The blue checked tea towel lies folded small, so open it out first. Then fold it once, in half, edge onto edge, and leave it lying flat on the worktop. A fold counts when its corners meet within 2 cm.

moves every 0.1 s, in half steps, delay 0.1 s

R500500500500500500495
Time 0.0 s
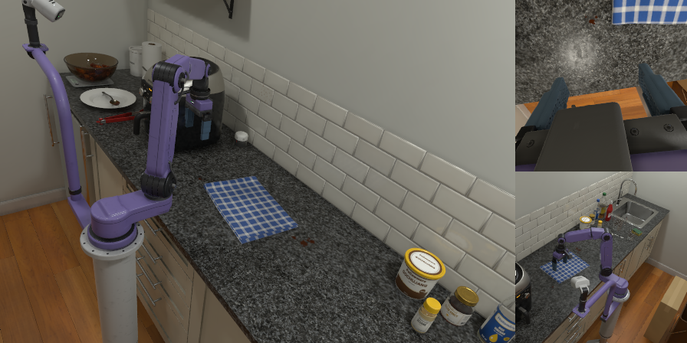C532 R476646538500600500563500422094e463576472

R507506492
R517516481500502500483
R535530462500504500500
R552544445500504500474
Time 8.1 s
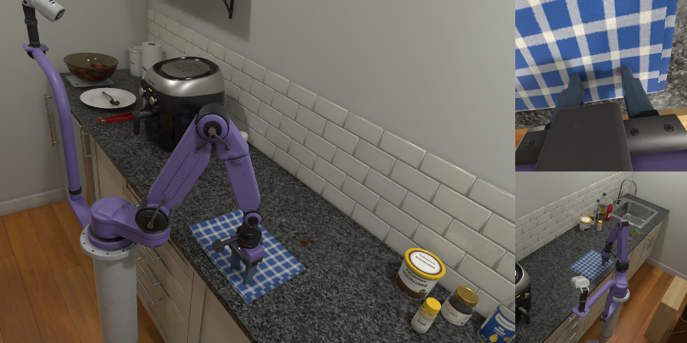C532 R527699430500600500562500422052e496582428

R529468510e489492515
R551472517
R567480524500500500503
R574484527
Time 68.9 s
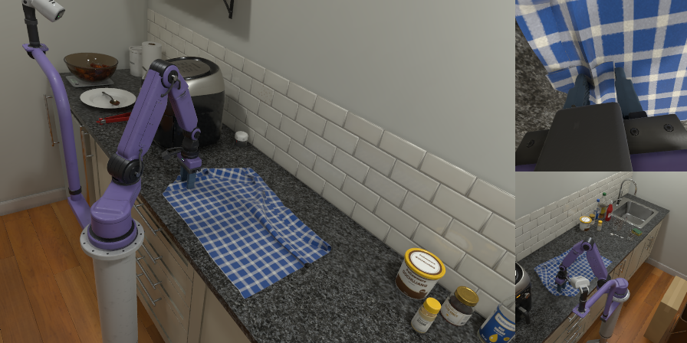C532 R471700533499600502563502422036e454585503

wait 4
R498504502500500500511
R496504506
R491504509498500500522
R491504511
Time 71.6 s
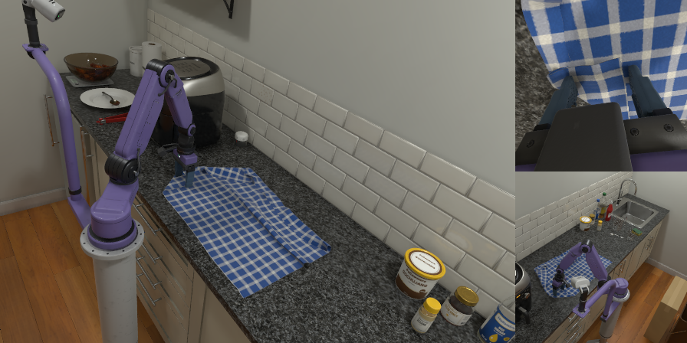C532 R467700539500600500562500422070e450586506

R489502513500498500460
R489502511500500500500
R491502509498500500460
R491502509498500500490
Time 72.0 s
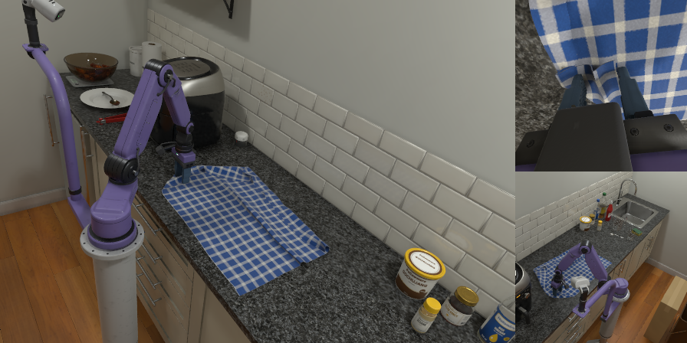C532 R464700542500600500563500422030e448587508

R491502511500500500490
R491504511500500500490
R491504509500500500490
R496502504500500500490
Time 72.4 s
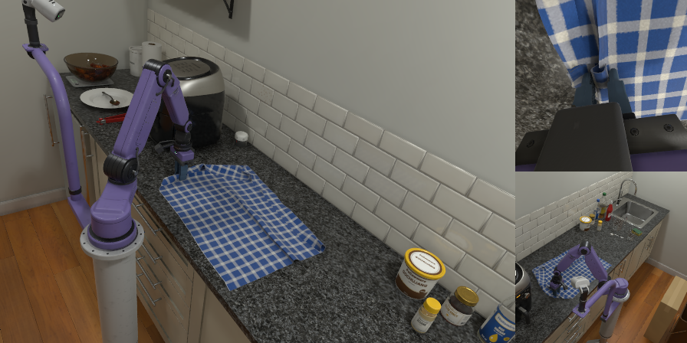C532 R463700544500600500563500422020e447587509

R498502502500500500490
R498502500498500502493
R498502500498500502495
R500502500500500500500
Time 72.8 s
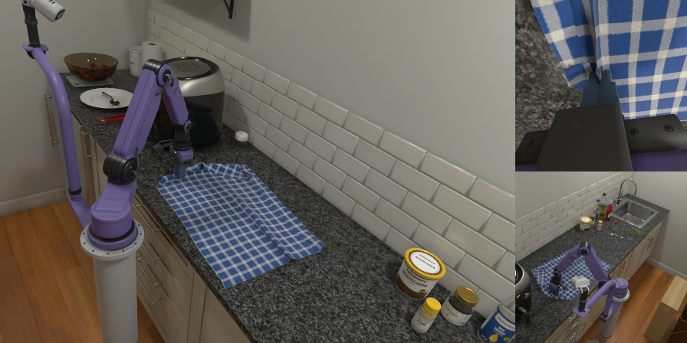C532 R462700545500600500563500422004e447588509

hold
hold
hold
R498492500500498500500
R496482500500494500500
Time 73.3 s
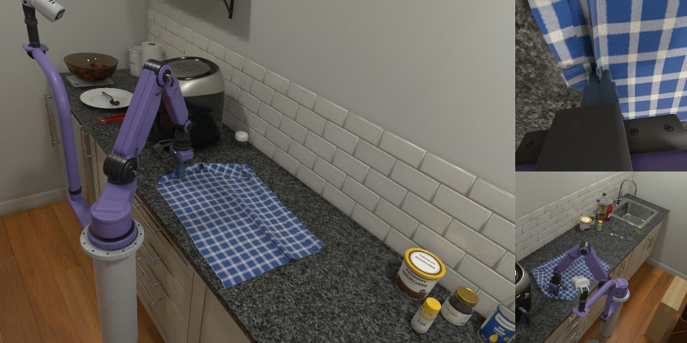C532 R462700545500600500563500422004e447587509

R492472499500486500500
R488470499500480500500
R490476501500480500500
R494486500500484500500
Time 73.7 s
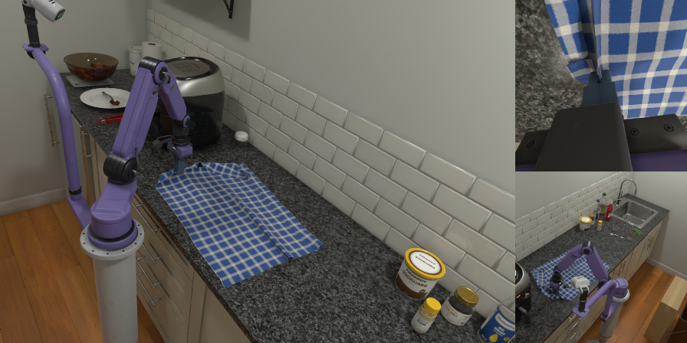C532 R460695544500600500570500429004e445585506

R496494500500490500500
R498498500
hold
hold
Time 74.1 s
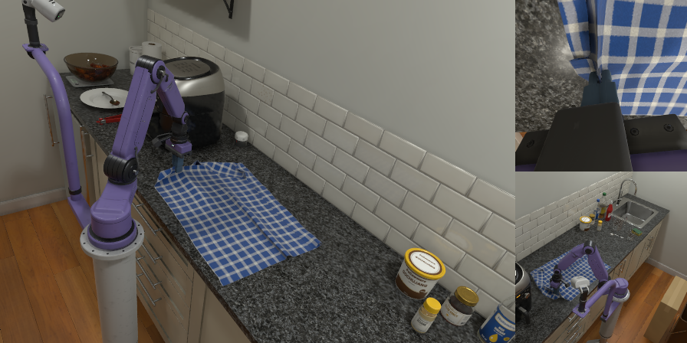C532 R459693544500600500576500435004e444584504

hold
R500506498
R498512498
R498518496
R496524494
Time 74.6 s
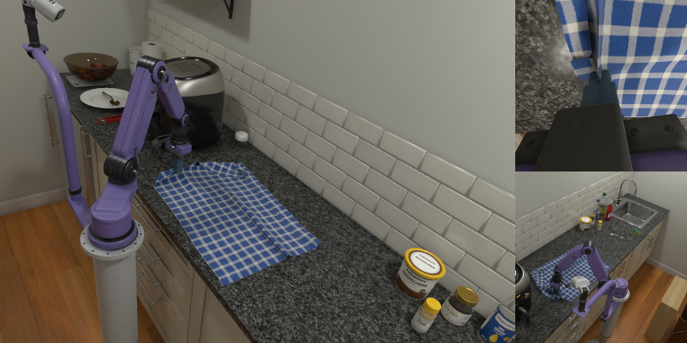C532 R459695544500600500575500434004e444584505

R498522494
R498514496
R500508498
hold
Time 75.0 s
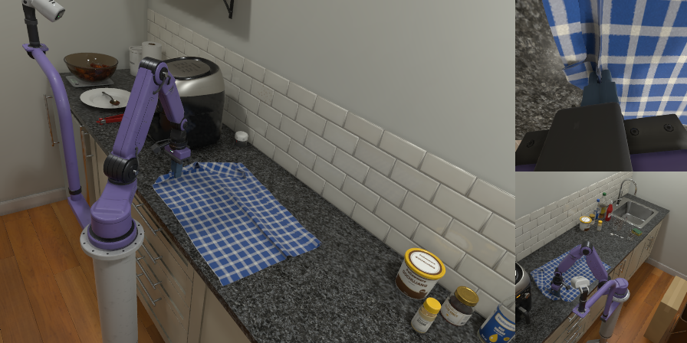C532 R459699543500600500575500434004e445586507

R500500500
hold
R500500500500502502518
hold
R500500500500500500500
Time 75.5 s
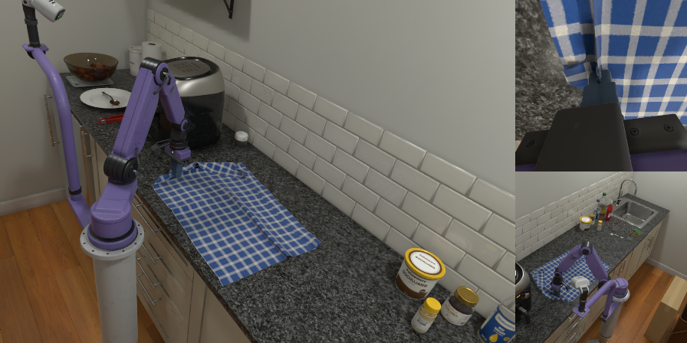C532 R459699543499600500575500434004e445586508

hold
hold
hold
R500498500
R500490500
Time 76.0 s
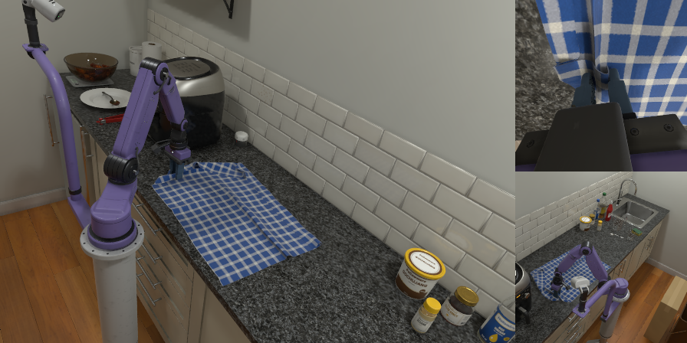C532 R459699543499600500575500434022e445586508

R500480500
R502472500500496500500
R504468500500490500497
R506474500500482500496
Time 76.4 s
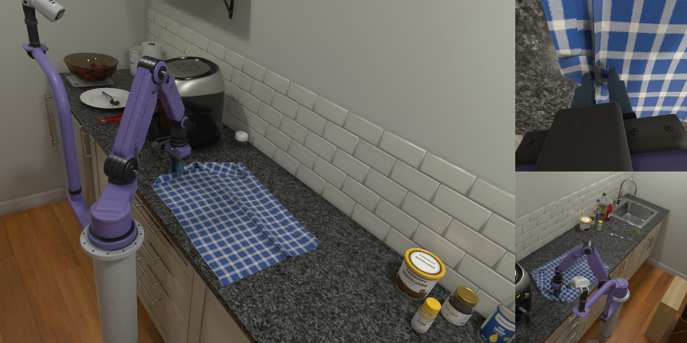C532 R459695543500600500576500435022e444584505

R510484499500474500500
R512492499500470500500
R512494501500468500500
R512496499500468500500
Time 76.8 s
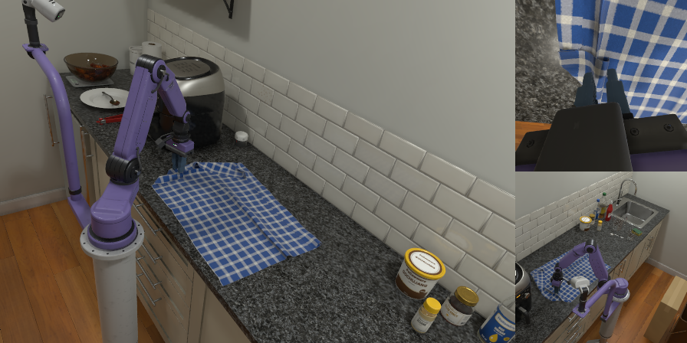C532 R461691543500600500586500450018e445583502

R512496499500468500497
R510496499500470500500
R510496499500472500500
R508496501500478500500
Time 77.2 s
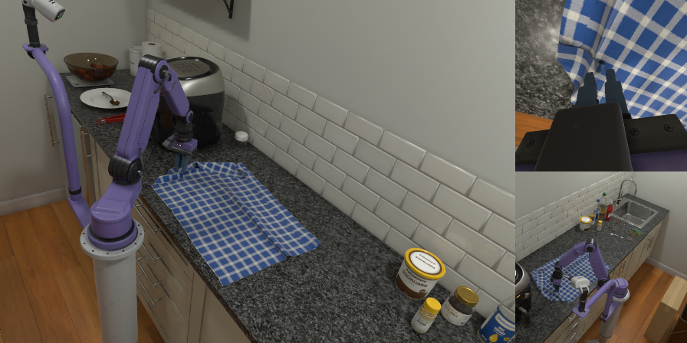C532 R464690543500600500596500472015e447582501

R506498500500486500500
R504498500500494500500
hold
hold
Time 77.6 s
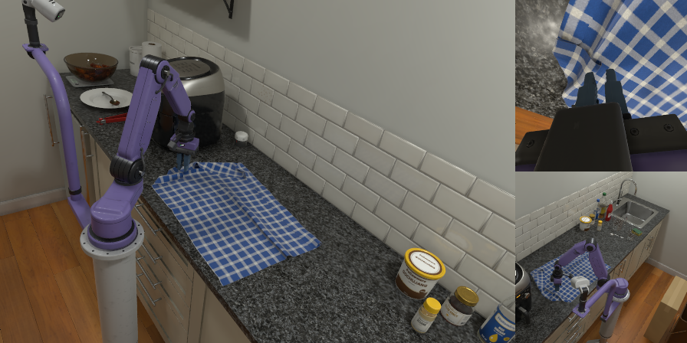C532 R465689543499600500599500484015e448582501

hold
R498502500500506500503
R496502500500512500510
R496502500500522500500
R496504502500530500514
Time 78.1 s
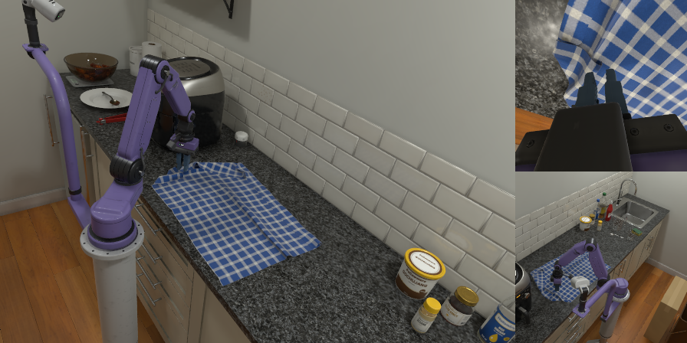C532 R464689543499600500598500480018e447582501

R494504502500534500500
R492504501500536498508
R492504499500536498500
R494504500500536500506
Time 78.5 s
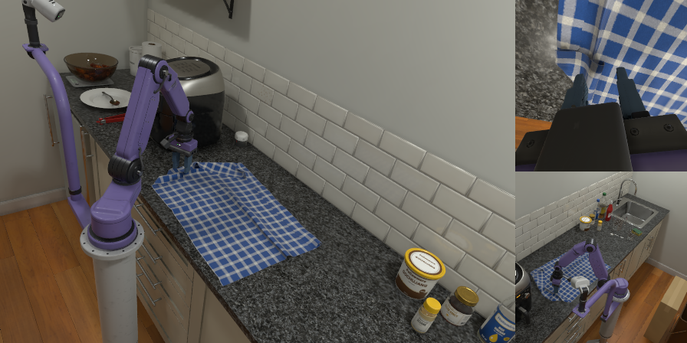C532 R463690543500600500590500456040e446583502

R492506501502534500500
R492510501502534500500
R492518501502532502500
R490526501502528502500
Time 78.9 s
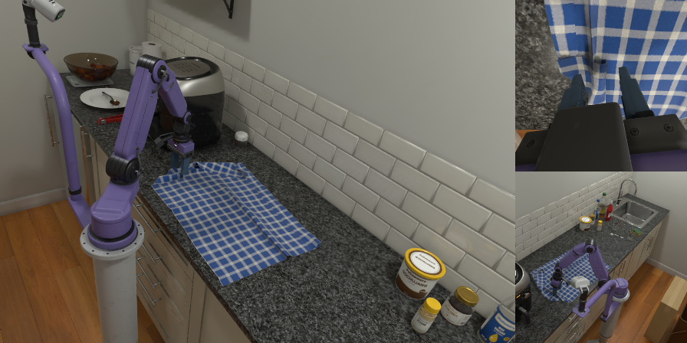C532 R462692543500600501574500433046e445583502

R492532501502520502500e515510521
R496532502502510502500
R498524500
R500516500500500500500
